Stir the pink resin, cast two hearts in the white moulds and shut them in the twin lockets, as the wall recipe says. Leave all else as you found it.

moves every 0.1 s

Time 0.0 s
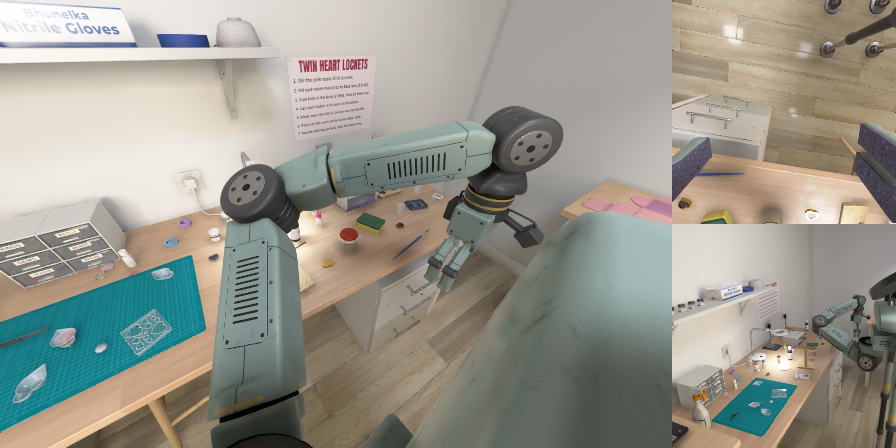C539 R559585324500600500424500435120e472549325 E459538

hold
R500501500
Re499498501
Re498494502
Re497492502
Re497492502
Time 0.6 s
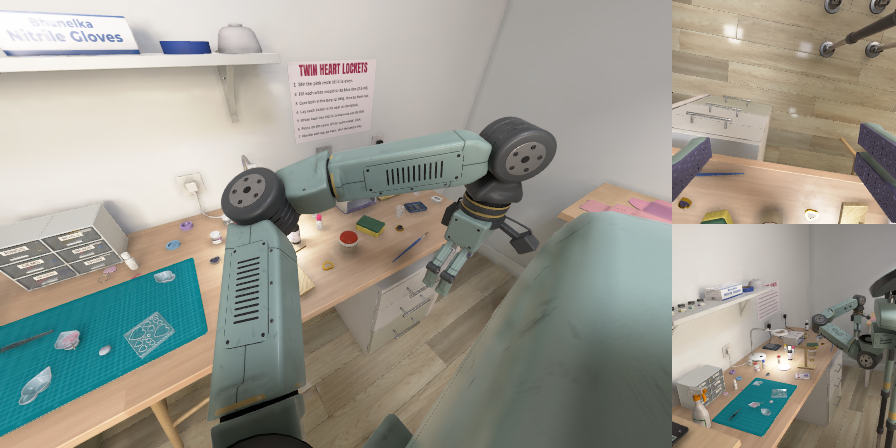C539 R559589324500600500424500435120e471551326 E459538

Re498492502
R500499500e498492502
Re498494502
hold
hold
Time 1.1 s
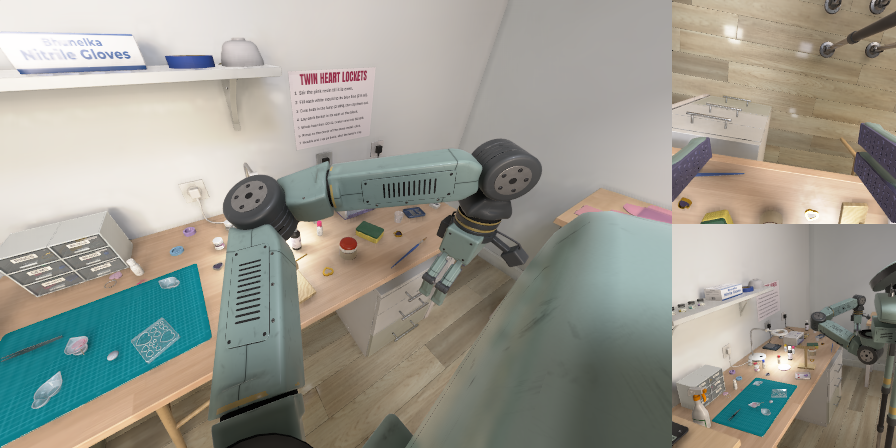C539 R559596324500600500424500435120e470554327 E459538

hold
hold
hold
hold
E512502
E538505
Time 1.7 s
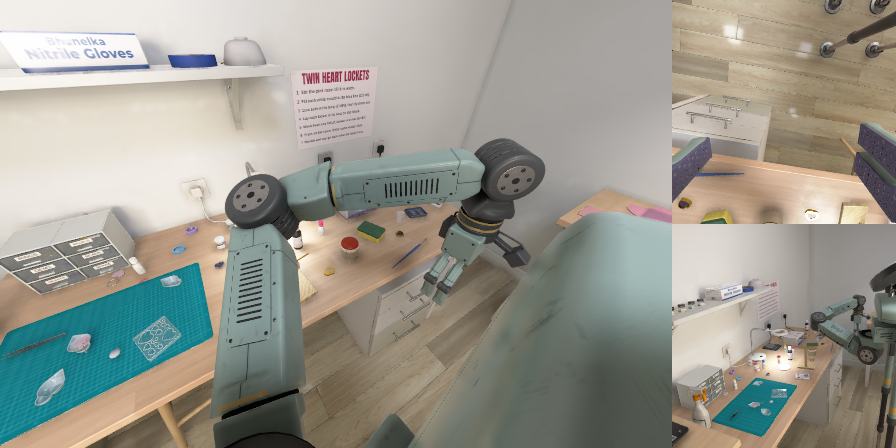C539 R561595322500600500423500437120e472554327 E460539

E572511
E604515
E624518
E627518
E611516
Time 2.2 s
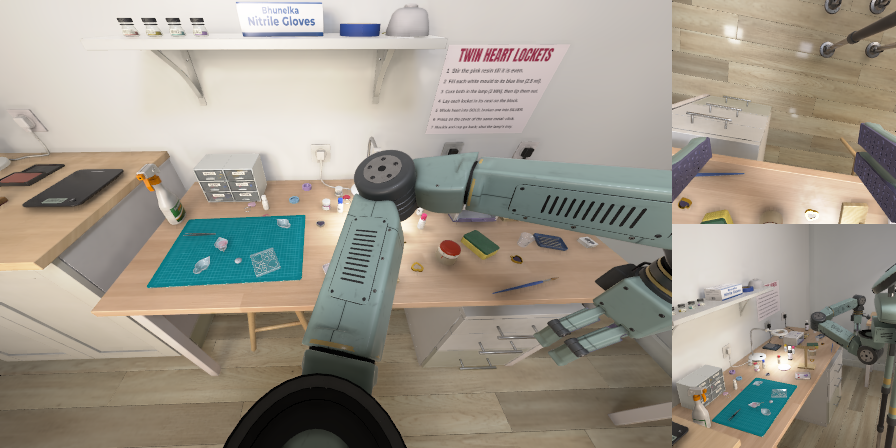C543 R601594277500600500401500487120e528552328 E492543

E579512
hold
hold
hold
hold
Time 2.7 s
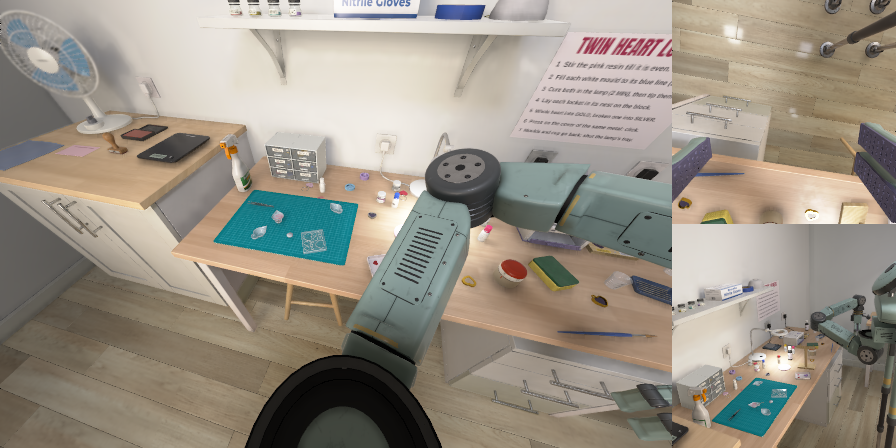C545 R608593255500600500400500508120e548552320 E504545

hold
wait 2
R488501510499493499460
R474502522498484498460
R461502533496477496460
R454503538495472496460
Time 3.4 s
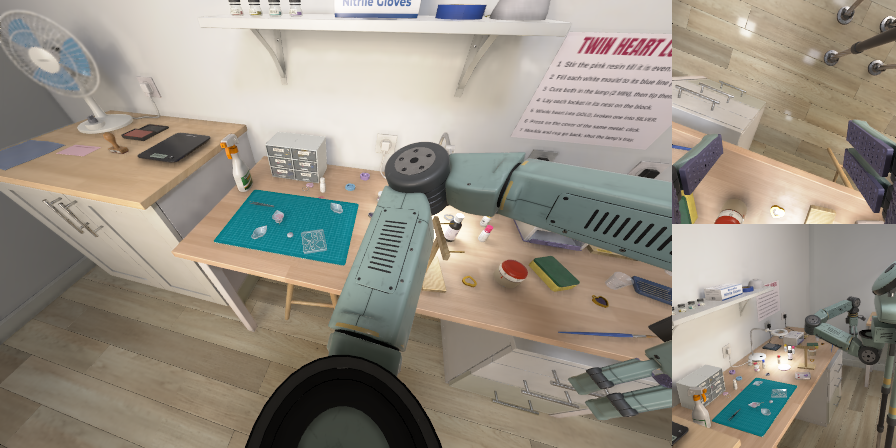C545 R597594265505600497401504483102e535553327 E504545

R451504541495470496460
R449504543495469496460
R450503542495470496460
R450503541495470496460
R450504541495469496460e415525492
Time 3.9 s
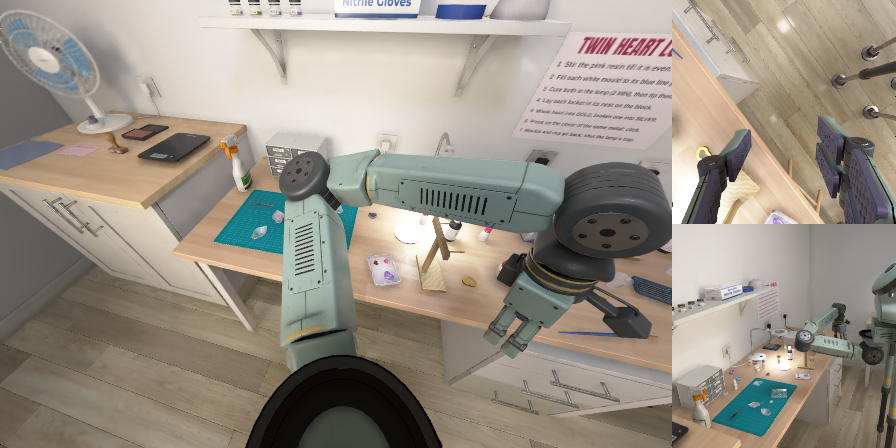C545 R570596287517598493426508433056e490561335 E504545

R450504541496469496465
R450504541497470496500
R450504541497470496500
R450504541497470496500
R450504541498470496500
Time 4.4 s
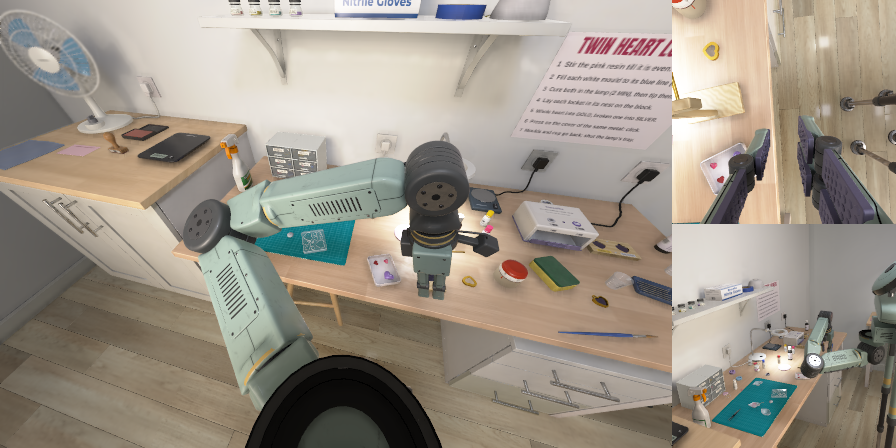C545 R544598309528596499474507404025e448575321 E504545

R450503541499470495500
R451503540500470495500
R450504542501469495500e463523453
R450504541501469496500e471520457
R451504539501470496500
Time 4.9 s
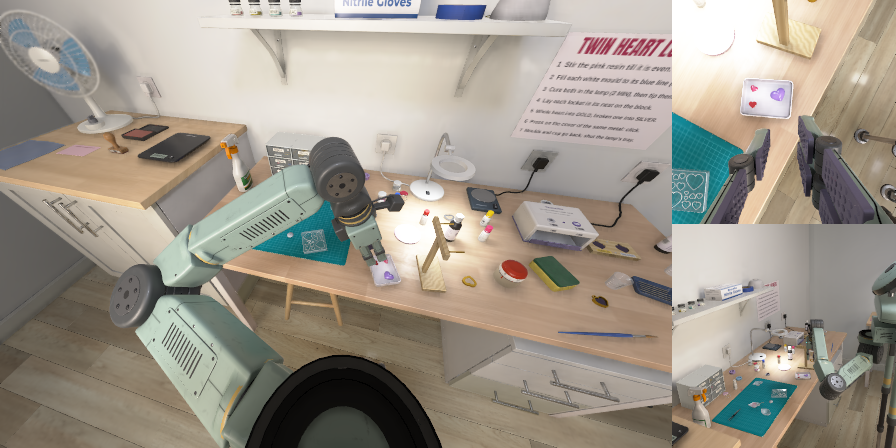C545 R519600330533593516529507404025e426588296 E504545

R450504540502469496500
R450504541504469496500
R453504540504470496500
R452504541505470496500
R452504541505469496500
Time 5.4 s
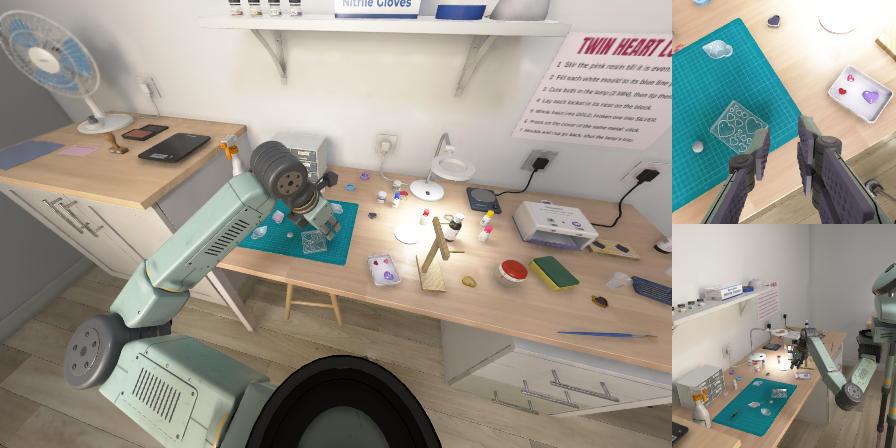C545 R493602351526588539575507435025e418594279 E504545

R453504540506469497500
R453504540506469497500e498507491
R452504541506469497500e500507497
R454504541506470497500
R455505541506470497500
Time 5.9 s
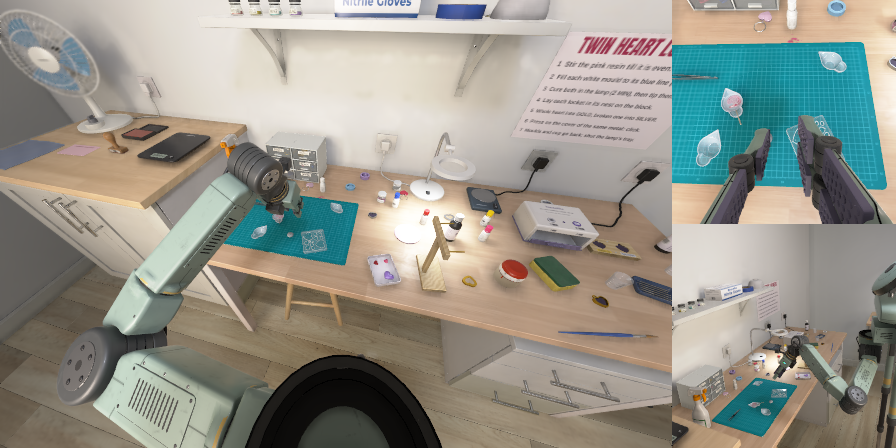C545 R468604372505583556599504485025e417597275 E504545

R455509541506469497500
R463524535506471497500
R474539526505476498500
R487542515504483500500
R497535506502491501500
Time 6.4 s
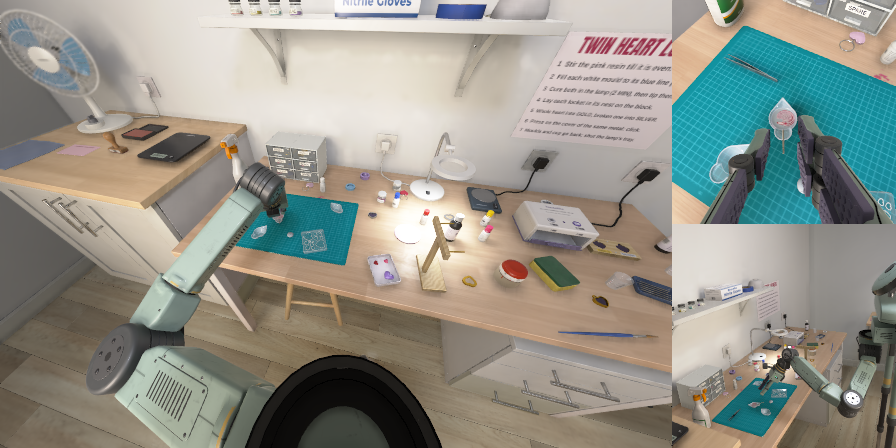C545 R453619386483578560596500528025e420604277 E504545

R502521501501496501500
hold
hold
hold
hold
hold
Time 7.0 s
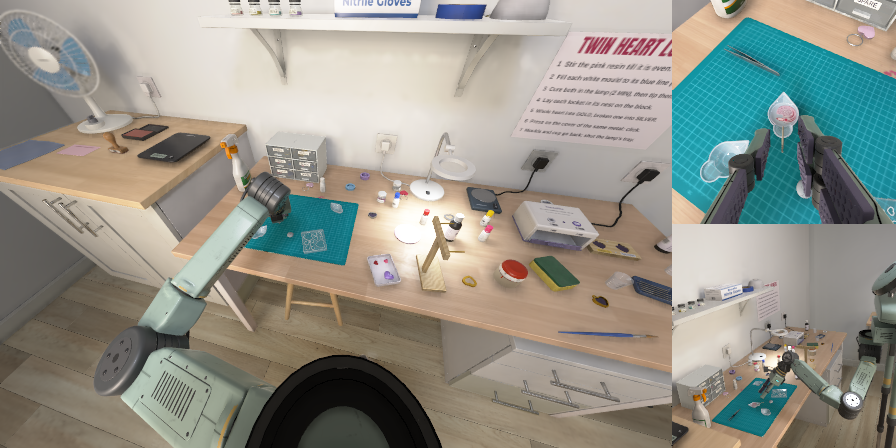C545 R453623386481578560596500529026e420607277 E504545

R499510501496500499500
R498518501492500497500
R499515501
hold
hold
hold
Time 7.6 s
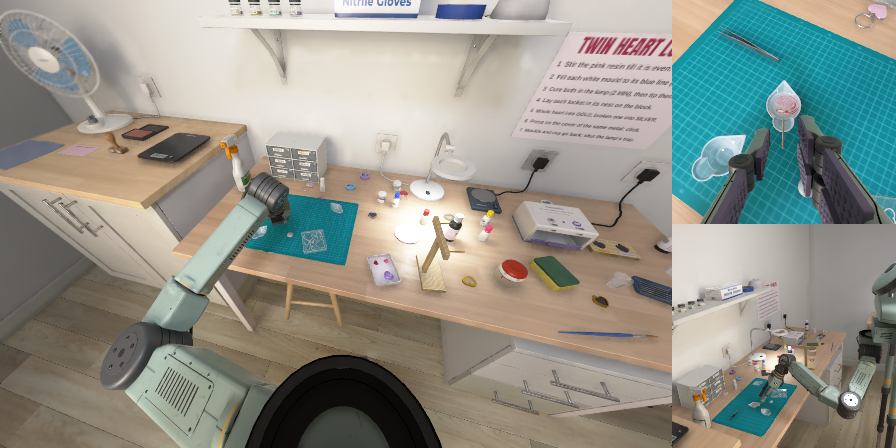C545 R453628386484583554596500529025e421607279 E504545

hold
R499508502500501500487
R498515504500503500500
R497517505
R498513505
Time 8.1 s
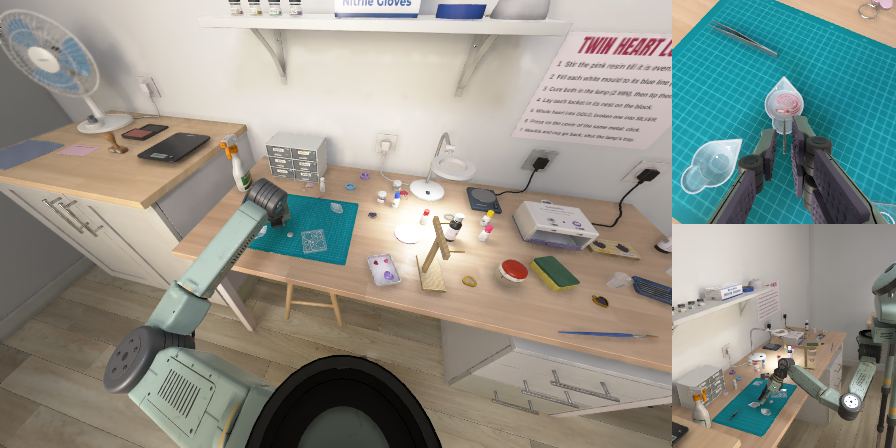C545 R452633388485583554596500527012e422609278 E504545

R500508503
hold
hold
hold
R499500500500500500487
hold
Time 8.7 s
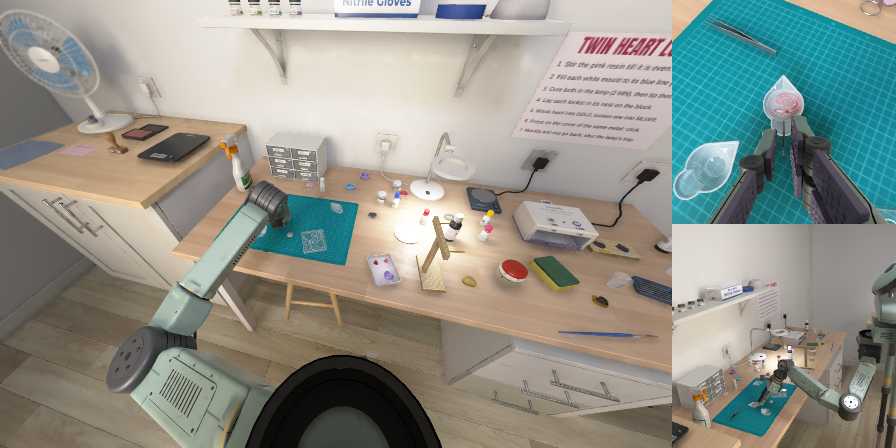C545 R452635388485583554596500527011e422610278 E504545

hold
hold
hold
hold
hold
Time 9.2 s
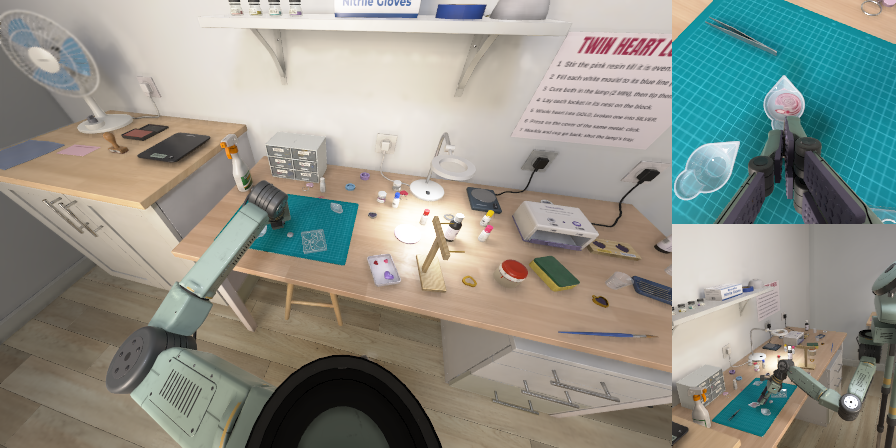C545 R452634388485583554596500527001e422610278 E504545

hold
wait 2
R499497503493500499500
R497493505487500497500
R494491504484500495500
R492493499484500495500
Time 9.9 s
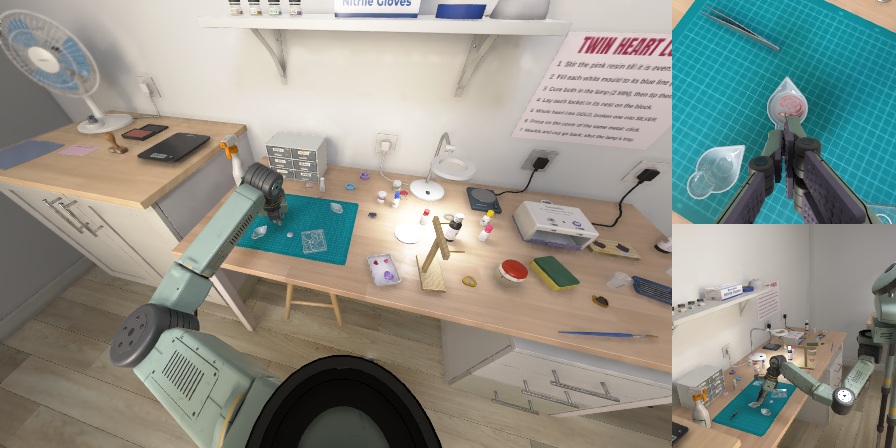C545 R450632390489592539596500527001e423604285 E504545

R495493496484500495500
R502494496485500496500
R508494500484500496500
R510495506484500496500e515476532
R507496514484500496500e519469535
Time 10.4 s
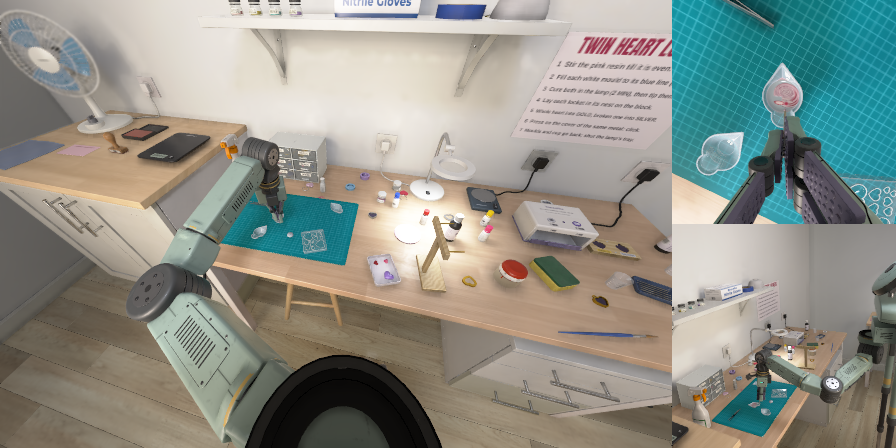C545 R452629390497599510596500527001e428593298 E504545

R501496518486500496500e522469535
R495497515492500497500e515476522
R490498508497500499500e506487508
R488499499e497496497
R490500493e493500492
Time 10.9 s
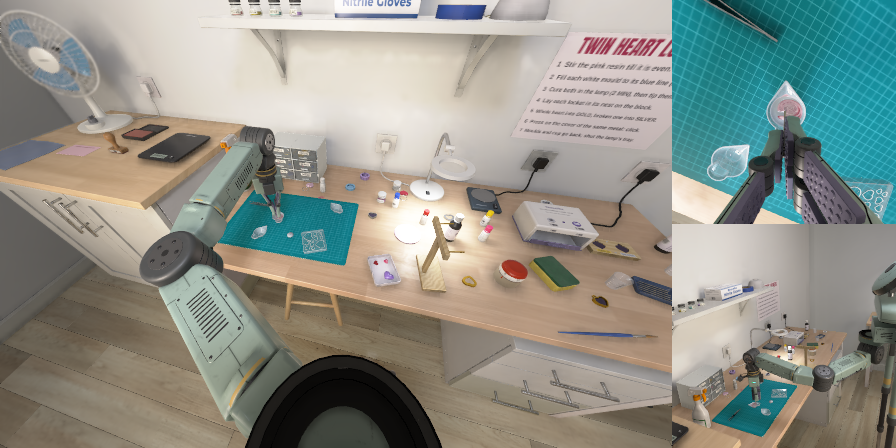C545 R449628395500600500596500527001e434583308 E504545

R497501490e491501488
R504501489
R509500493
R511500500
R509500507
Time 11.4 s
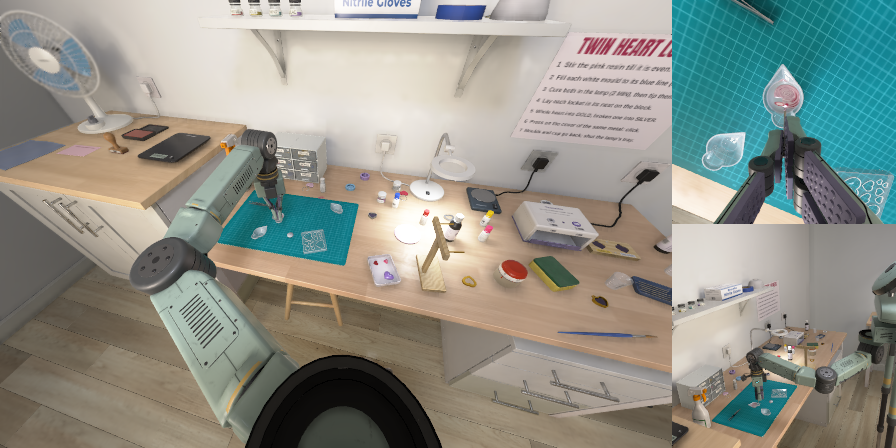C545 R452628392500600500596500526001e431584305 E504545

R504500511
R496500511
R490500507
R489500500
R491500493
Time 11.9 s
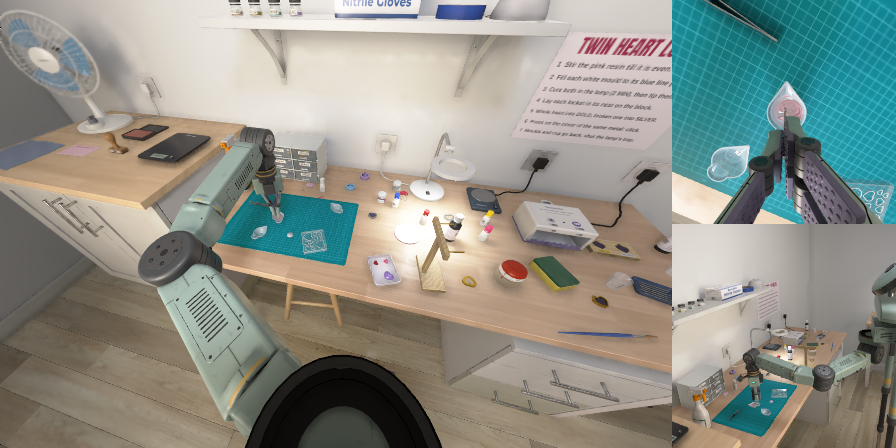C545 R449628395500600500596500527001e434582308 E504545

R497500489
R503500489
R509500494
R511500500
R509500506
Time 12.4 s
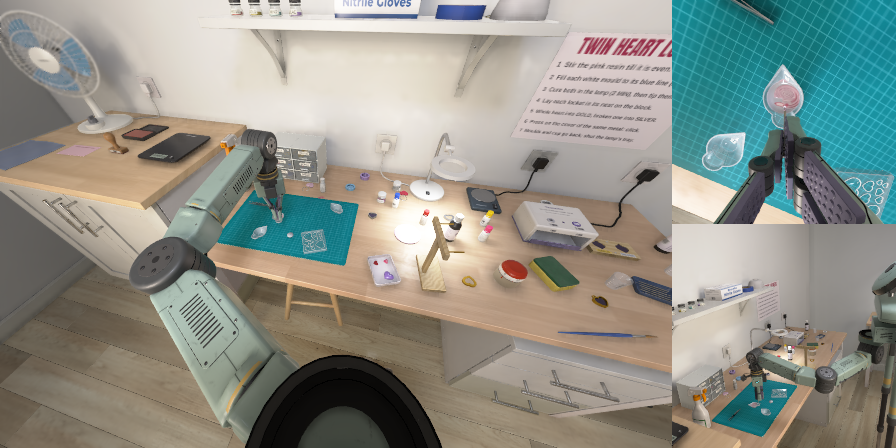C545 R452628392500600500596500526001e431583305 E504545

R504500511
R497500511
R491500507
R489500500
R490500493
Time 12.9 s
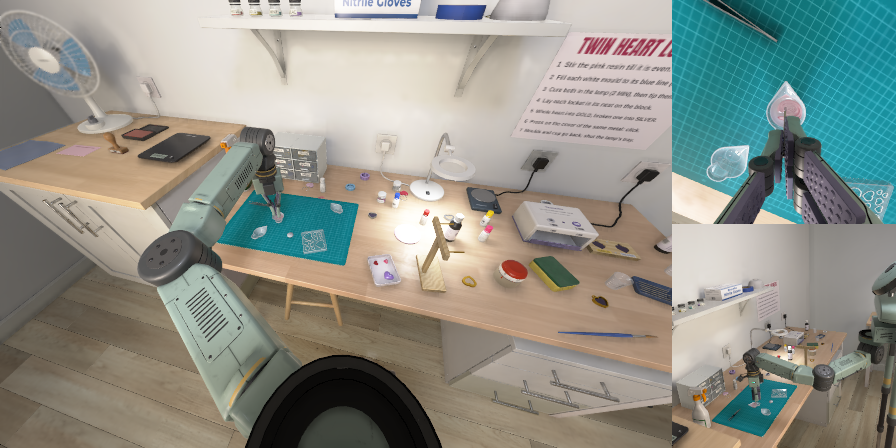C545 R449628395500600500596500527001e434582308 E504545

R497500489
R503500489
R509500494
R511500500
R509500507
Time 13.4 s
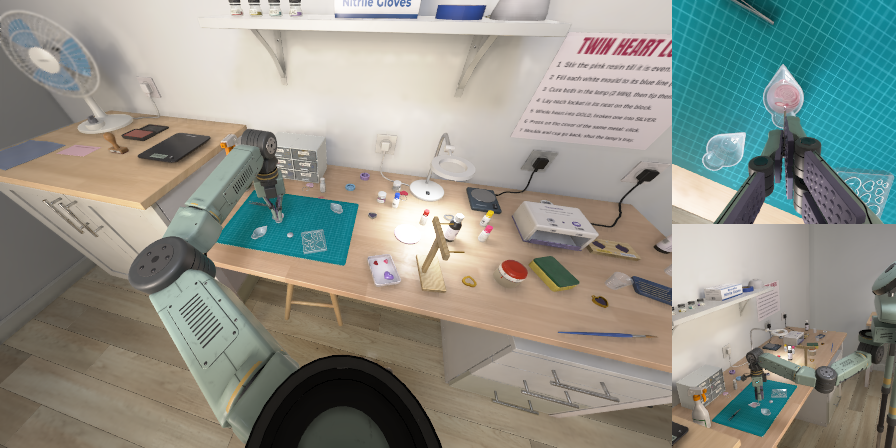C545 R452628392500600500596500526001e431583305 E504545

R505500511
R502500508
hold
hold
hold
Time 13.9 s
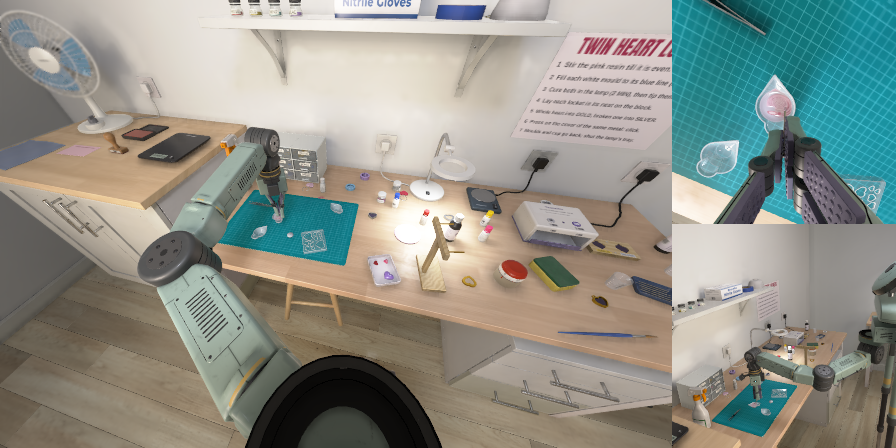C545 R453628394500600500596500527001e434582308 E504545

R495500502
R490500504
R488500500
R491500494
R497500489
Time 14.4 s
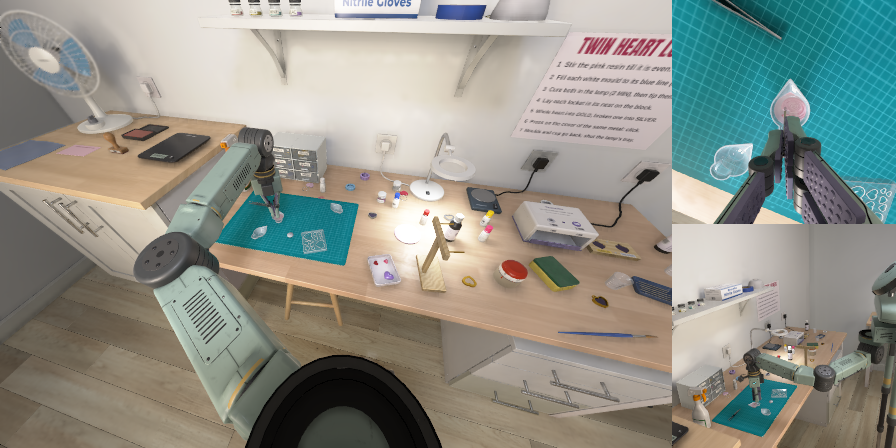C545 R448628394500600500596500527001e433582307 E504545

R503500488
R509501494
R511500500
R509500507
R504500511
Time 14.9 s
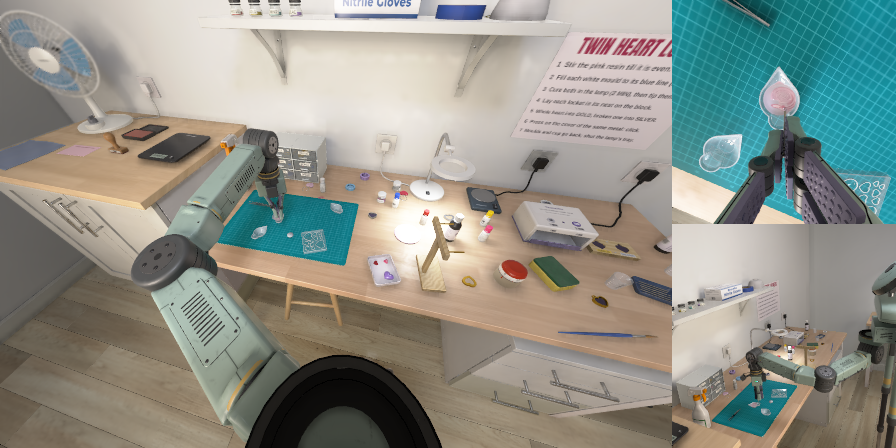C545 R452628393500600500596500527001e432583306 E504545

R497500511
R491500507
R489500500
R490500493e494505493
R496500489
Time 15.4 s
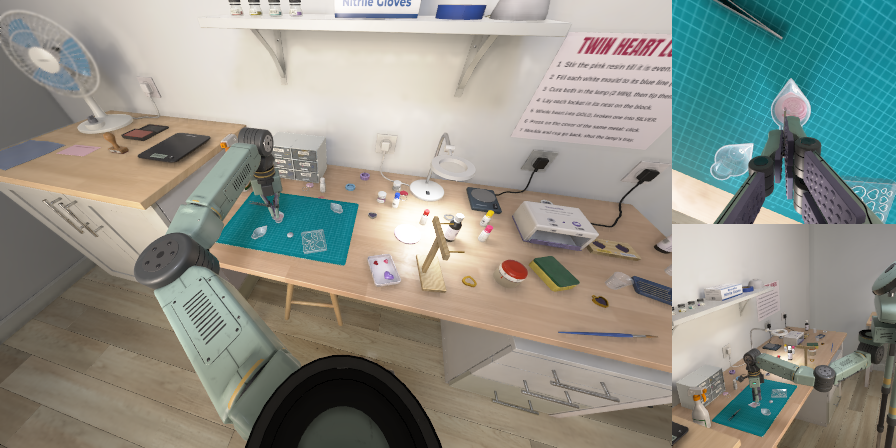C545 R448628393500600500596500527001e433582307 E504545

R503500489
R510500494
R512500500
R509500507
R504500511
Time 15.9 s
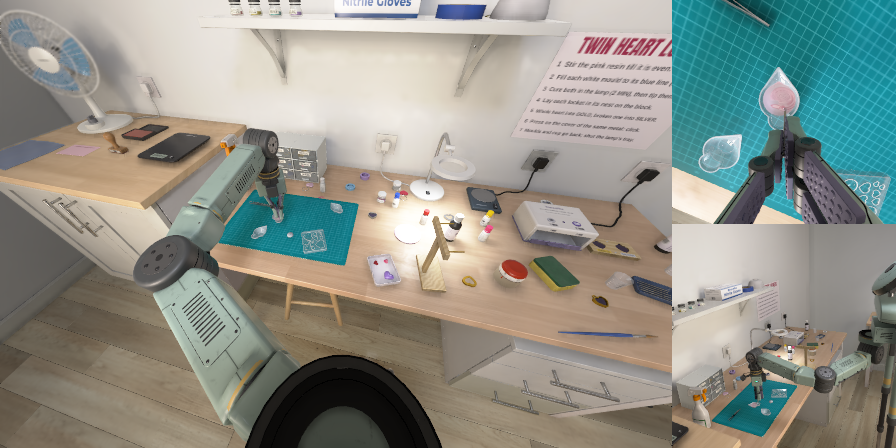C545 R452628393500600499596500527001e432583306 E504545

R497500511
R490500507
R488499500
R490500493
R497500489
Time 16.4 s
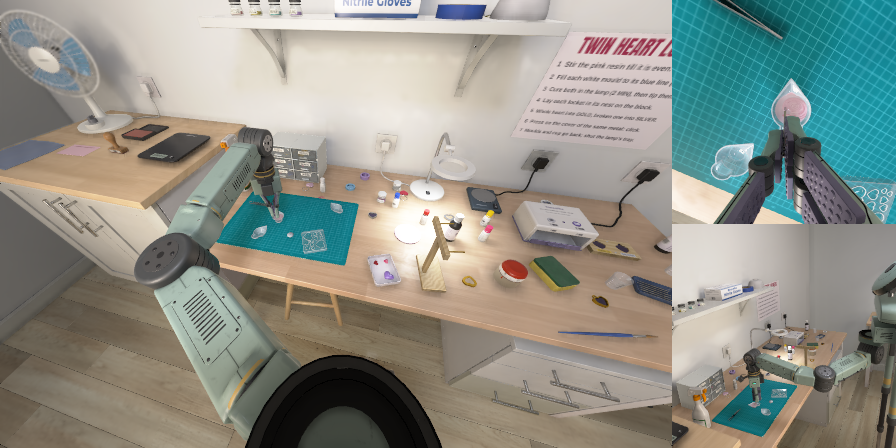C545 R448628394500600500596500527001e433583307 E504545

R504500489
R510500493
R512500500
R508500507
R504500511
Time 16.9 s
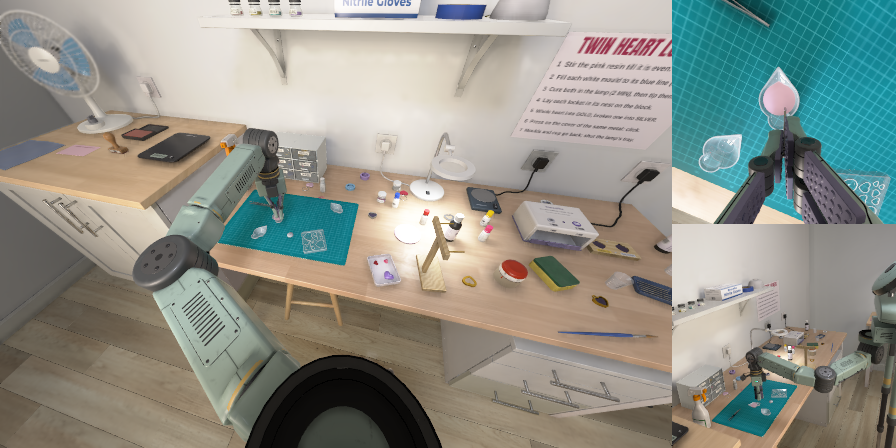C545 R452628393500600499596500527001e432583306 E504545

R496500511
R491500507
R489500500
R491500493
R496500489
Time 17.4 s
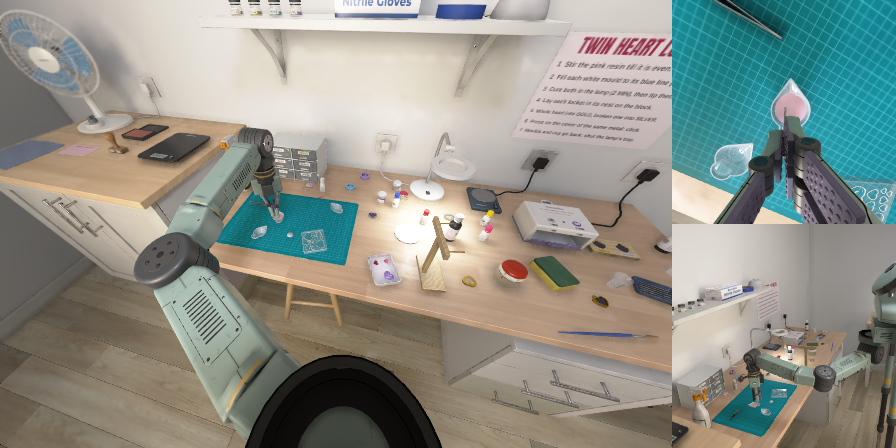C545 R448628394500600500596500527001e433582307 E504545

R503500489
R509500494
R512500500
R509500507
R504500510
